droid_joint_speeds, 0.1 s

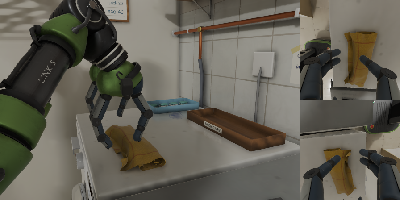R joints -53 33 98 -32 -102 -141, 466 198 88, 0 0 -100, -100 1 0, 45, tips 0 -32 146, 12 31 147, -12 31 147. L joints 28 14 129 19 -106 163, 476 395 88, 0 0 -100, 100 -1 0, 45, tips 0 32 145, 12 -31 147, -12 -30 146. Torso joints 522. Base. Camera 363 -229 257, 35 91 -21, 93 -36 -1

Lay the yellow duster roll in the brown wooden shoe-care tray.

[0.21, -0.24, 0.39, 0.09, -0.05, -0.22, 0.64, 0.000, 0.000, 0.000, 0.000, 0.000, 0.000, 0.000, 0.000, 0.000, -0.44, 0.07, -0.17, -0.29, 0.17, 0.25, 0.64, 0.000, 0.000, 0.000, 0.000, 0.000, 0.000, 0.000, 0.000, 0.000, 0.001, 0.000, 0.000, 0.00]
